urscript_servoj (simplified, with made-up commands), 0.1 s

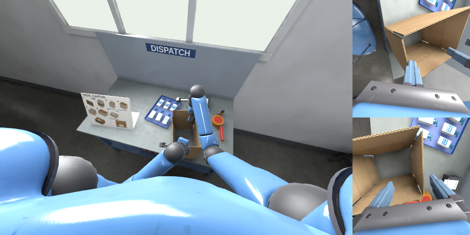R joints -20 25 93 3 -112 103, 559 -32 315, 10 9 -99, 98 14 11, 94. L joints -52 -13 138 -14 -97 -62, 329 -16 322, 46 -20 -86, 82 -27 50, 0. Torso joints 823. Base. Camera 99 8 975, 53 6 -84, 11 -99 0
right: servoj([-0.3450, 0.4444, 1.6316, 0.0517, -1.9509, 1.7895])
right: rq_move(1)
left: servoj([-0.9087, -0.2253, 2.4003, -0.2464, -1.6997, -1.0807])
left: rq_move(255)
set_torso([0.823])
set_base([0.000, 0.000, 0.0000])

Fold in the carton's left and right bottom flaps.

right: servoj([-0.3424, 0.4981, 1.5082, 0.0667, -1.9417, 1.7943])
left: servoj([-0.9790, -0.2700, 2.3621, -0.2698, -1.6358, -1.0013])
left: rq_move(254)
set_base([0.000, 0.000, 0.0001])
